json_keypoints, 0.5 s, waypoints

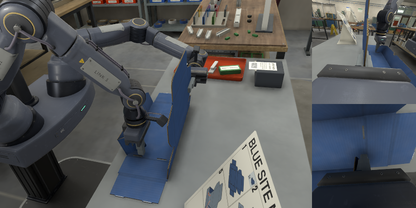R 470 -70 25, -1 -1 -100, 3 -100 0, 0. L 578 167 132, 0 -100 -6, -100 0 0, 2. Base. Camera 750 -603 618, -30 77 -57, 95 30 -9
{"right": {"points": [470.5, -69.7, 145.2, 469.4, -60.3, 25.1, 470.1, -80.3, 25.2]}, "left": {"points": [578.1, 286.8, 138.6, 567.2, 166.9, 131.6, 589.7, 167.0, 131.5]}, "base": [0.0, 0.0, 0.000]}

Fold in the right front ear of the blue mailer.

{"right": {"points": [438.7, -24.4, 142.0, 437.9, -14.6, 21.9, 438.5, -34.6, 22.0]}, "left": {"points": [577.4, 287.0, 137.0, 567.6, 167.3, 128.9, 587.6, 167.3, 128.8]}, "base": [-0.2, 0.1, 0.000]}
